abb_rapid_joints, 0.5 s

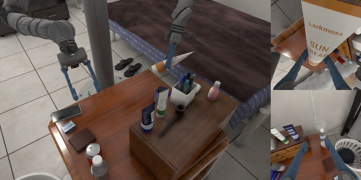R joints 26 35 -36 98 24 -59 57, 695 -252 319, 84 5 -54, 6 -100 0, 68. L joints 49 48 -76 93 83 -58 -65, 550 198 198, 24 -35 -90, 79 -47 40, 54. Camera 1197 -306 812, -63 31 -71, 43 90 1
T_ROB_R: MoveAbsJ [25.7,34.6,-36.2,97.7,24.1,-59.0,57.3], vmax, fine, tool0;
T_ROB_R: g_MoveTo 68.5;
T_ROB_L: MoveAbsJ [49.4,47.9,-76.3,92.8,83.4,-57.8,-64.8], vmax, fine, tool0;
T_ROB_L: g_MoveTo 54.3;

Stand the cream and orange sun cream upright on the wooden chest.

T_ROB_L: MoveAbsJ [55.6,51.4,-78.2,96.6,58.3,-58.7,-88.2], vmax, fine, tool0;
T_ROB_L: g_MoveTo 52.3;
